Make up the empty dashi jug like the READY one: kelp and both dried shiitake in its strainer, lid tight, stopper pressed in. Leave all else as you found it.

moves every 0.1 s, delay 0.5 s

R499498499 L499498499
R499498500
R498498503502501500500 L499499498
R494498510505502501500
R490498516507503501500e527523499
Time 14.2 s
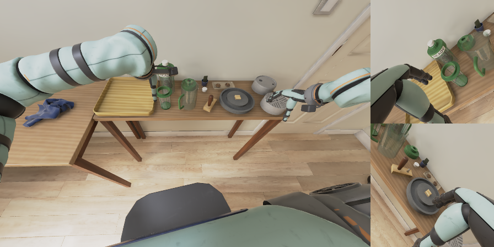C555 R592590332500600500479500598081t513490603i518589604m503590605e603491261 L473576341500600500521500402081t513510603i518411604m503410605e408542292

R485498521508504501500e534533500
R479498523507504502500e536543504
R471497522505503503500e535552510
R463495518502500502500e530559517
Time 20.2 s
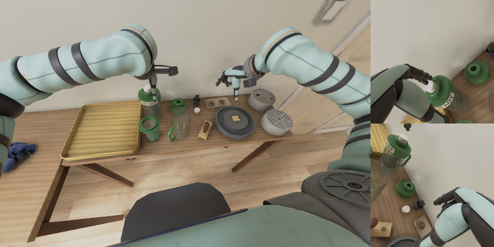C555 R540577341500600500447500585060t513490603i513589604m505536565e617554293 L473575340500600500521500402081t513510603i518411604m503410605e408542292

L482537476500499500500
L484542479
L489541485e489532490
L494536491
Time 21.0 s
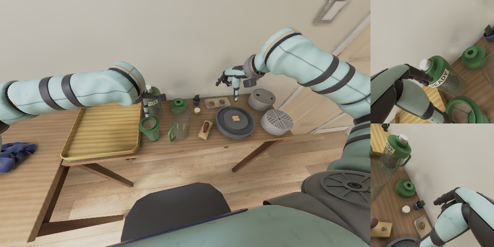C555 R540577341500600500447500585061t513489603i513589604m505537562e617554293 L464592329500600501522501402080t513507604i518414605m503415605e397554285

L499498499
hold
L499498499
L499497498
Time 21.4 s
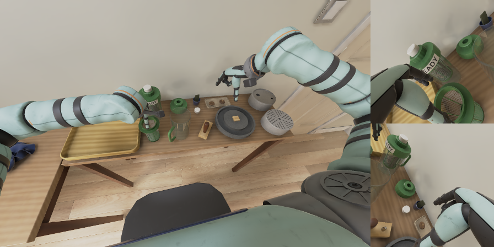C555 R540577341500600500447500585061t513489603i513589604m505537562e617554293 L463600327500600500522500402080t513507604i518414605m503415605e396558283

L499497498
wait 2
L500508499500499499500
L500518500
L500520500
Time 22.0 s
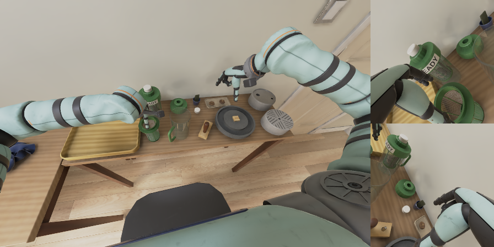C555 R540577341500600500447500585061t513489603i513589604m505537562e617554293 L463600327500600500522500402080t513507604i518414605m503415605e396558283

L499516499
L499509498
hold
hold
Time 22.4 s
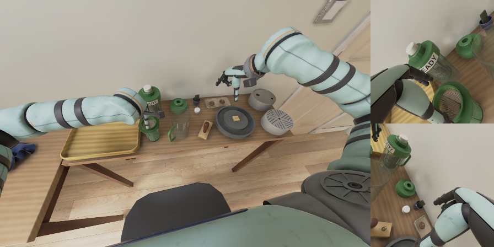C555 R540577341500600500447500585061t513489603i513589604m505537562e617554293 L463604327501600500522500403080t513507604i518414605m503415605e396561283

hold
Lt500495500i500504500m500506500
Lt500490500i500509500m500511500
Lt500489500i500510500m500512500
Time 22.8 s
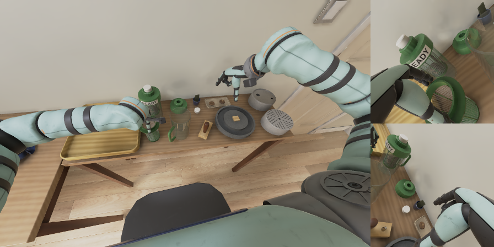C555 R540577341500600500447500585061t513489603i513589604m505537562e617554293 L463609327501600500522500403080t513507604i518414605m503415605e396564282

Lt500492499i500509499m500505500
Lt500504499i500499500m500501500
Lt500499501i500501500m500502500
Lt500491502i500505501m500504500
Lt501482500i500512500m500508499
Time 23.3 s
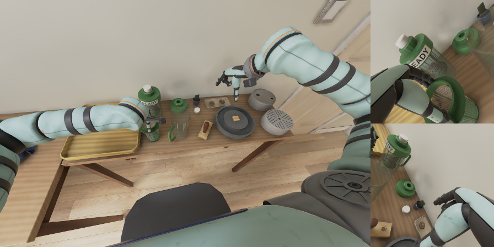C555 R540577341500600500447500585061t513489603i513589604m505537562e617554293 L463609327501600500522500403063t513498606i518423606m503424605e396564282

L500492499t500484500m500508499
L500479499500501500500
L501466499500503500500
L503456500500504500500
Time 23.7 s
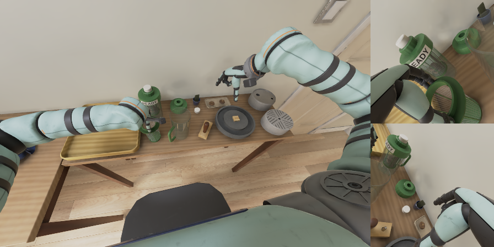C555 R540577341500600500447500585061t513489603i513589604m505537562e617554293 L463609327501600500522500403062t513499605i518425606m503425605e396564282

L506452500500505500500
L510451501500506500500
L515452502500506500500
L520454502500505500500e517474511
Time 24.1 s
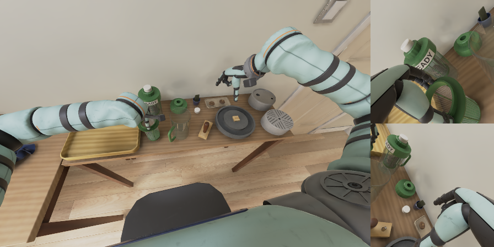C555 R540577341500600500447500585061t513489603i513589604m505537562e617554293 L463601327501600500520500402060t513498605i518426606m503426605e396559283

L525457503500505500500
L531462504500506500500
L536469505500506500500
L540477505500505500500
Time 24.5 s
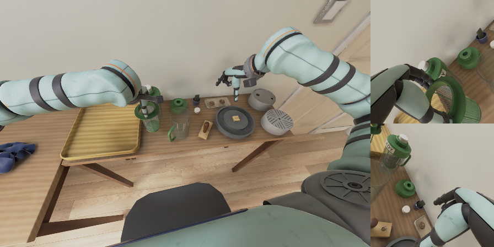C555 R540577341500600500447500585061t513489603i513589604m505537562e617554293 L468580328500600500512500401060t513498605i518426606m503426605e398544286

L539488505501505499500
L532501504501504499500e528509511
L521511502501503499500
L511518500501503499500
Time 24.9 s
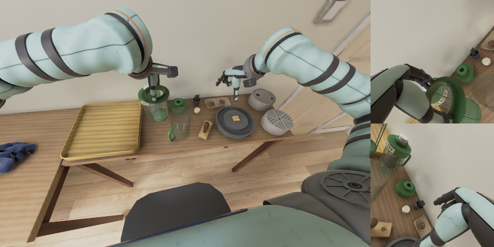C555 R540577341500600500447500585061t513489603i513589604m505537562e617554293 L481564330500600499504499400060t513498605i518426606m503426605e410533292

L504516499500503500500
L501508499500501500500
hold
hold
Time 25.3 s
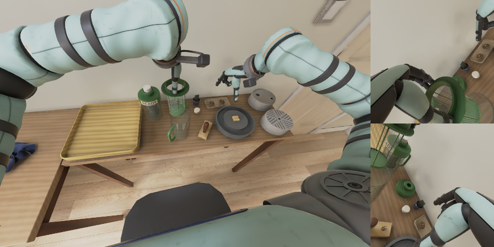C555 R539577341500600500447500585061t513489603i513589604m505537562e617554293 L495564333500600499498500400060t513498605i518426606m503426605e422534296

L499498498
hold
hold
hold
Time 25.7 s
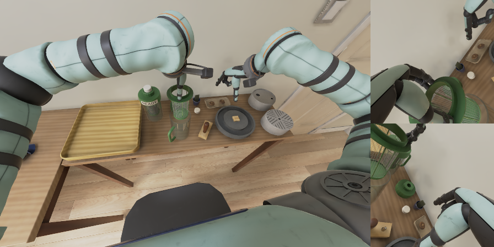C555 R540577341500600500447500585061t513489603i513589604m505537562e617554293 L497569333500600500496500400060t513498605i518426606m503426605e423538297

hold
L499511498
L499524498
L499531499
L499536499
L499539499e500533499
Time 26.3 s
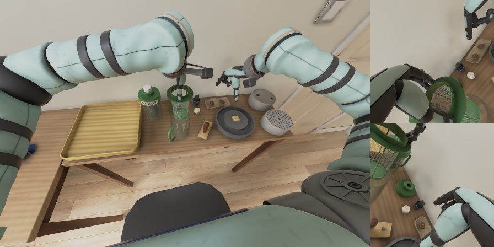C555 R540577341500600500447500585061t513489603i513589604m505537562e617554293 L497569333500600500496500400060t513498605i518426606m503426605e423538297

L498537499t502485500i499509500e499533497
L499529498
L499521498
L499514499
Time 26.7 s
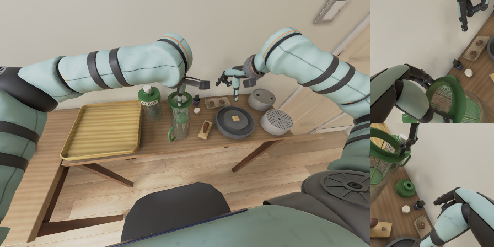C555 R540577341500600500447500585061t513489603i513589604m505537562e617554293 L497580333500600500496500400060t513498605i518426606m503426605e422547297

L499508499
L499503498t499485500
hold
hold
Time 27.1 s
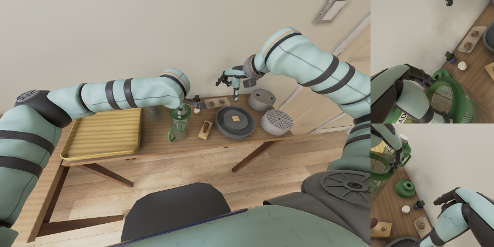C555 R540578341500600500447500585061t513489603i513589604m505537562e617554293 L497596333500600500496500400060t514498605i517426606m503426605e422558296

hold
hold
L500498499
hold
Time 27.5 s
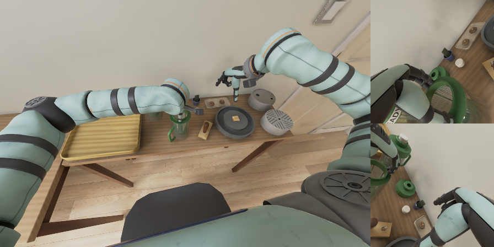C555 R540578341500600500447500585061t513489603i513589604m505537562e617554293 L497599333500600500496500400060t514498605i517426606m503427605e422560296

L500499499
hold
hold
hold
R496497506500501500500t500505501i500495501 Lt499492500i500505500m500503500
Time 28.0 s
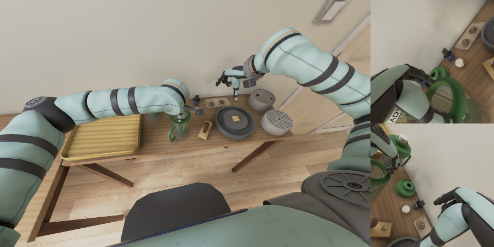C555 R540578341500600500447500585061t513489603i513589604m505537562e617554293 L497599333500600500496500400060t513499605i517426606m503426605e422560296

R492498515501502500500t500509500i499490499 Lt501500500i500501500m500501500
R487507524501503500500t500511496i500488494 Lt500501500i500499500m500499500
R484517531501504501500t500513489i500487487 Lt500501500i500498500m500498500
R483524534502505501500t500512487i500489488 Lt500501500i500497500m500497500
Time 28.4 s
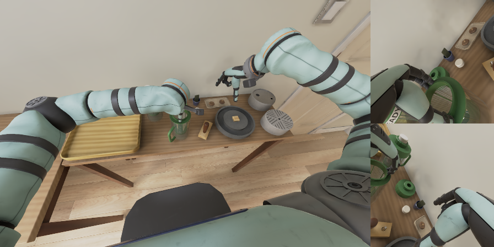C555 R540578341500600500447500585061t513489603i513589604m505537562e617554293 L497599333500600500496500400060t513499605i517426606m503426605e422560296

R483528535503505501500t500511490i500490492 L499496499t500502500i500497500m500497500
R484529534503505501500t501511495i501490498 L499484498t500507499i500492500m500490500
R484530533502505501500t501510498i502489500 L498473498501500498500i500492500
R484531532503505500500t501511499i500495500e470527511 L493472499502498493500t500503500
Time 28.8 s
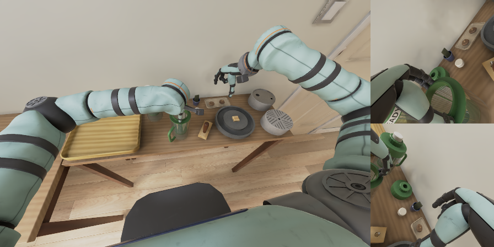C555 R536580350500600500450500586044t513500602i513576601m505537562e610559300 L497599333500600500496500400063t513501605i517425606m503426605e422560296

R484533532503505500500t501508500i501495500 L486478501503495487500
R484534531503505501500t499499500i500498499 L479488501504494484500
R485534529503505501500t500502498i502490496m500500498 L474495502505494484500
R489532522502504500500t500498500i500498500m500499500 L474501500505494484500
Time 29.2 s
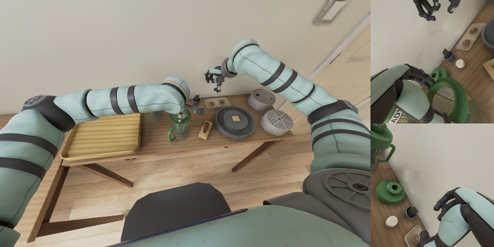C555 R529593366498600502456497590023t514514591i514562592m505537562e599570306 L497595333501600500496500400074t513505604i517418606m503419605e421556296

R493527514502503500500t501502500m500500501 L474505498505494484500
R497515506t500503499i500498500m500500501 L475508497504494484500
Rt501511496i502490495m500500498 L477510495504494484500
Rt500501500i500499500m500501500 L479512493505494484500
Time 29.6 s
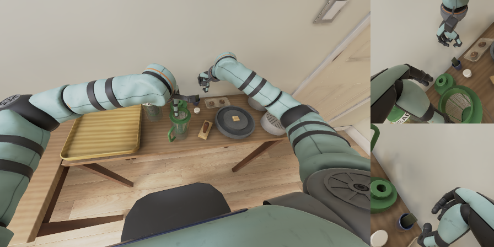C555 R522608380497600505463495593013t514521591i514556591m505537562e586579310 L491588334520598506503505400079t513507604i518415606m503415605e409560291

Ri499505502m500500501 L480514491505494484500
L482517489505494484500
L485518487505494484500
Rt500499501 L489518485505494484500
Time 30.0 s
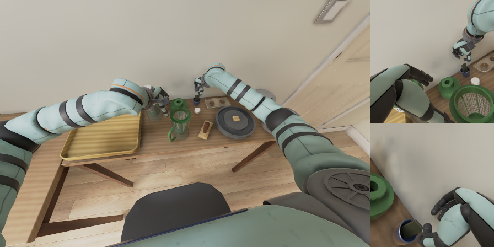C555 R520618386498600506466493594008t514524590i515552590m505536562e582582310 L481590334542589515514510402079t513507604i517415606m503415605e395571278

L492518483505494484500
L495518482505494484500
L498518481504494484500
L501518480504494484500
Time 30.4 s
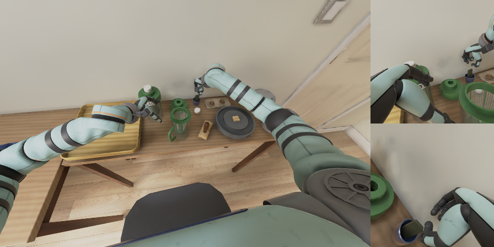C555 R520618386498600507466493594008t514525590i515554591m505536563e583582310 L473597330561575526526512404079t513507604i517415606m503415605e387585261

L504517480505494484500
L507516481505494484500
L509515481505494484500
L511514482505494484500
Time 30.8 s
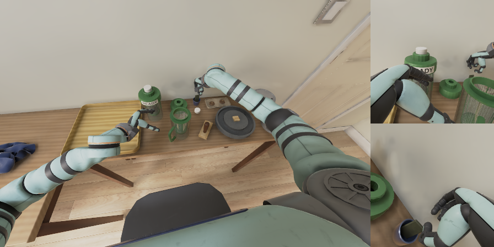C555 R520618386498600507466493594009t514524591i515555591m505536563e582582310 L470606323575554538539511408079t513507604i517415606m503415605e388599241

L513513483505494484500e545521456
L515511488504495486500
L514508494503496489500
R500499500 L508503498502498494500
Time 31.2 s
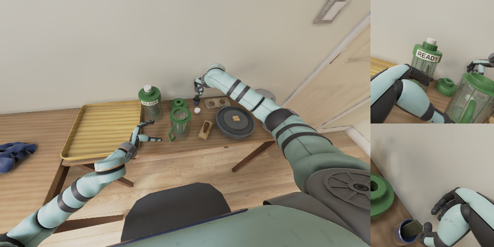C555 R520618386498600507466493594009t514524591i515555591m505536563e582582310 L472612316582534547548507412079t513507604i517415606m503415605e400613220

L503500499501499498500
L500499499
hold
R500499498501501500500
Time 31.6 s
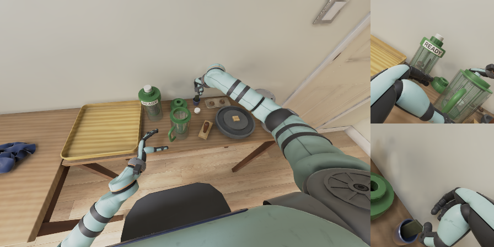C555 R520618386498600507466493594009t514524591i515555591m505536563e582582311 L478617310583512555555501417079t513507604i517415606m503415605e419621204

R500503499503503501500
R500508499505505502500
R500511499504505502500
R500512499503504501500
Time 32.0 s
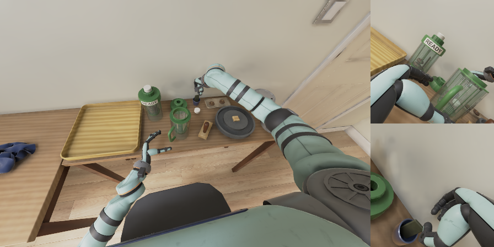C555 R520618386498600506466493594009t514524591i515555591m505536563e582582310 L479618310582509557557500418079t513507604i517415606m503415605e421621202

R500512499
R500511499
R499507499501500500500
hold
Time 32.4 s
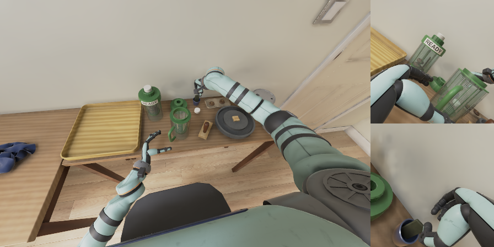C555 R520621387496599511471488595009t514524591i515555591m505536563e582586308 L479617310582509557557500418079t513507604i517415606m503415605e421621203

hold
hold
hold
hold
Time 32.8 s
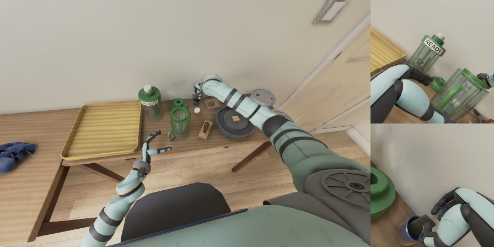C555 R520626387496599513474486595009t514524591i515555591m505536563e581589307 L479617310582509557557500418079t513507604i517415606m503415605e421621203

R501498500
hold
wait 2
Rt500505500i500495500
hold
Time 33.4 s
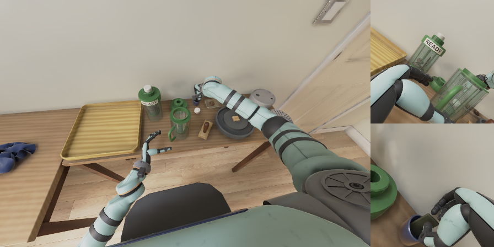C555 R520627387496599514474486595009t514524591i515555591m505536563e581589307 L479617310582509557557500418079t513507604i517415606m503415605e421621203

hold
Ri500495500
Ri500495500
Rt500501500i501495500
Rt500503500i501495500
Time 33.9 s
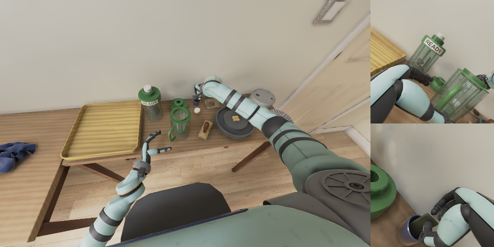C555 R520626387496599514474485595005t514527591i515552592m505536563e581588307 L479617310582509557557500418079t513507604i517415606m503415605e421621203

Rt500504500i501495500
Rt500502500i500498500
Rt500501498i500498498m500500499
R500498499t501504497i501496496m500500498
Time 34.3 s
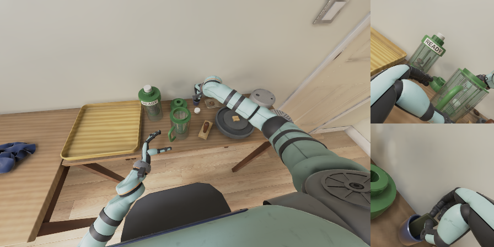C555 R520626387496599514474485595000t514529591i515547592m505536563e581588307 L479617310582509557557500418079t513507604i517415606m503415605e421621203

Rt501506496i501494496m500500497
R500492499i501495497m500500497
R500480499i501494497m500500497
R499471497m500500497
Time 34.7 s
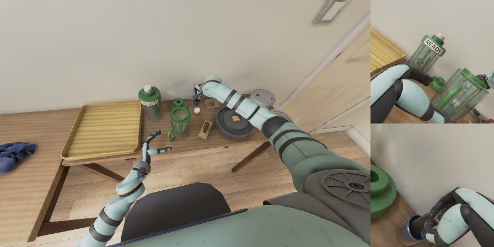C555 R520626387496599514474485595000t514530591i516545592m505536562e581588307 L479617310582509557557500418079t513507604i517415606m503415605e421621203

R498468493500501500500
R494466486500503500500m500500497
R489464475500504500500
R486464467499504500500e500493504
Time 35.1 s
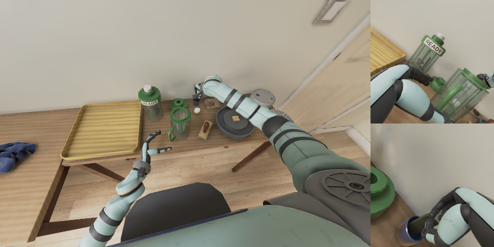C555 R520623387496599514474485595000t514531590i516544591m505536559e582587308 L479617310582509557557500418079t513507604i517415606m503415605e421621202

R485465463499505500500m500500498
R484467462500505499500
R483468461500505499500
R483470460499505500500m500501499
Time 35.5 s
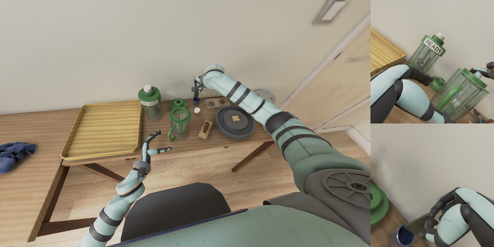C555 R517608381496599514477485596000t514531590i516544591m505537556e583584309 L479617310582509557557500418079t513507604i517415606m503415605e421621202

R483471459499505500500
R482472458499504500500e480487513
R481474457500504500500e484469518
R481480458500504500500e490448521
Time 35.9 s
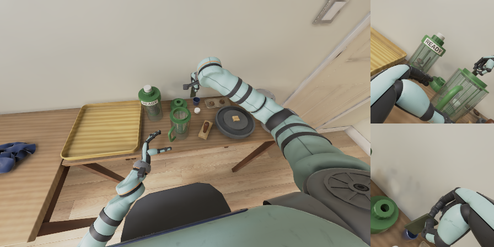C555 R510594365498599515484485598000t514531590i516544591m505537554e580582311 L479617310582509557557500418079t513507604i517415606m503415605e421621203

R483488462499504499500e492438519
R489499470498504499500e492450512
R494510481498503500500e494473505
R497512491499502500500e497490502
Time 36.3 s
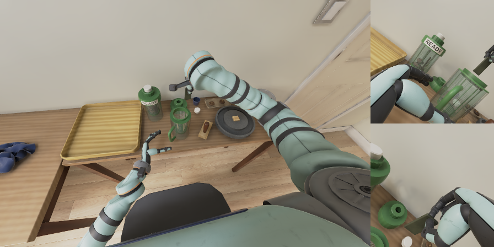C555 R503582347498599515491485598000t514531590i516544592m505537553e573574317 L479617310582509557557500418079t513507604i517415606m503415605e421621203

R500506496
hold
hold
hold
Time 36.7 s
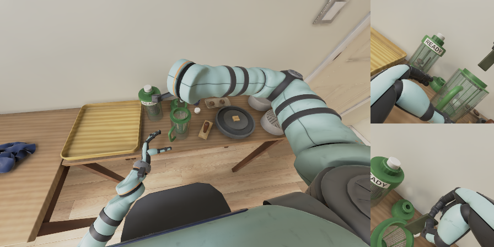C555 R498582335500599515496485599000t514531590i516544592m505537553e570555323 L479617310582509557557500418079t513507604i517415606m503415605e422621203

R499507498e501502500
R499517498e501505499
R500522499e502513498
R501524499
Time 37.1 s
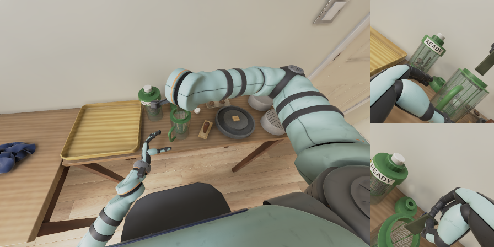C555 R497584334500599515497485599000t514531590i516544592m505537553e570554323 L479617310582509557557500418079t513507604i517415606m503415605e421621203

R500522499
R500519498
R500511498
hold
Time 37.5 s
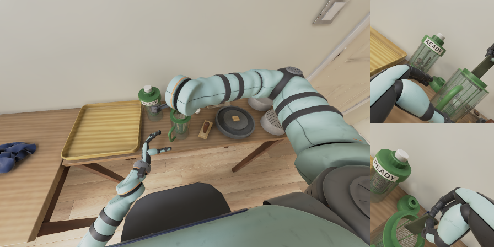C555 R497591334500599514497486599000t514531590i516544592m505537553e570557322 L479618310582509557557500418079t513507604i517415606m503415605e422621203

hold
hold
Rt501503499i500497499
R501497499t500501500i500499500
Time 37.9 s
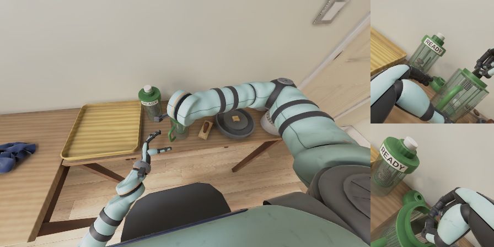C555 R497599333500599514497486599000t514531590i516544592m505537553e570563321 L479618310582509557557500418079t513507604i517415606m503415605e421621203

Rt500499500i500501500
R500497499t500498500i500502500
R500497499t500497499i500503499
R500495499t500497500i500503500
R501488500500501500500t500492500i499510500m500499503
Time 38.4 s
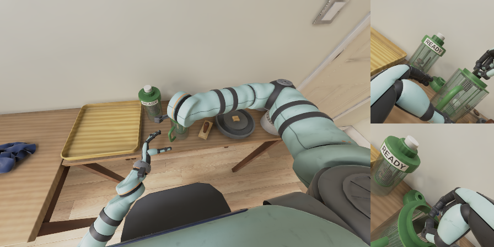C555 R497599333500599514497486599000t515530590i516544592m505537553e571563321 L479618310582509557557500418079t513507604i517415606m503415605e421621203

R504482502500502500500t499488501i498515500m500500505
R513486510499504500500t497485501i497517500m500500505
R523494519499507500500t499490500m500500505
R531501526498510500500m500500504e526505493
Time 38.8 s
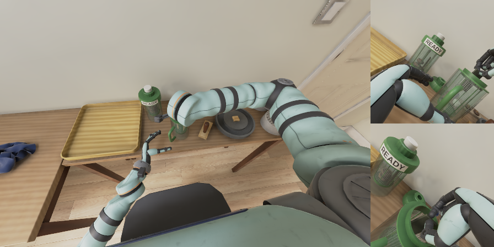C555 R497598333500599514497486599002t514528590i516547591m505537553e571562321 L479618310582509557557500418079t513507604i517415606m503415605e421621203

R536507530498511501500m500500503
R538510531498512501500m500500502
R538511531498512500500
R537513531499512500500
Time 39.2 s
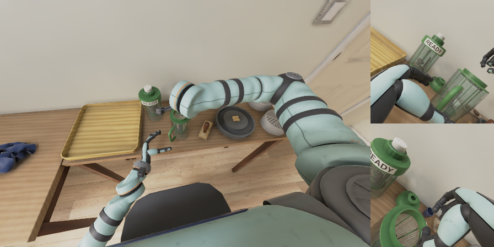C555 R503594338501599513503487599025t513513591i514564592m505537559e575558321 L479618310582509557557500418079t513507604i517415606m503415605e422621203

R536514530499512500500
R536515530498512500500
R536516530498512501500
R536517530499512501500
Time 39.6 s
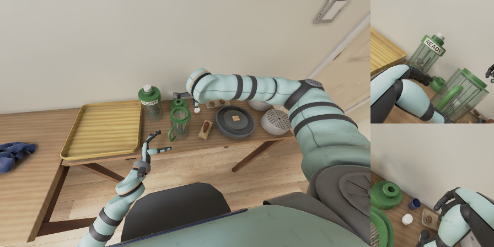C555 R519598352502600509521491597027t513512591i513566592m505537562e587561316 L479617310582509557557500418079t513507604i517415606m503415605e421621203

R535518530499511501500
R534520529499511501500
R533522528499512501500
R531525527499512501500
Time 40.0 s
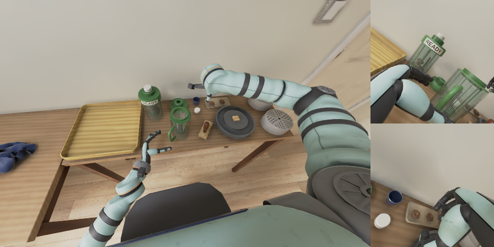C555 R535605366502600505538495592027t513512591i513566592m505537562e594563312 L479617310582509557557500418079t513507604i517415606m503415605e421621203

R528528524499512501500
R521529517500510500500
R512527510500508500500
R504515504
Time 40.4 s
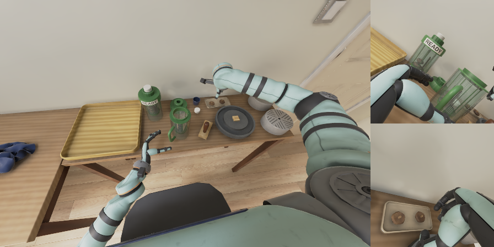C555 R550615379501600502554498584027t513512591i513566592m505537562e595566311 L479617310582509557557500418079t513507604i517415606m503415605e421621203

R500504500
hold
hold
hold
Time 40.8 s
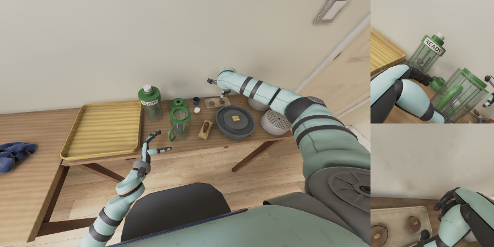C555 R560628387500600499567500575027t513512591i513566592m505537562e591572311 L479617310582509557557500418079t513507604i517415606m503415605e421621202

hold
R499498499
R498498499
hold
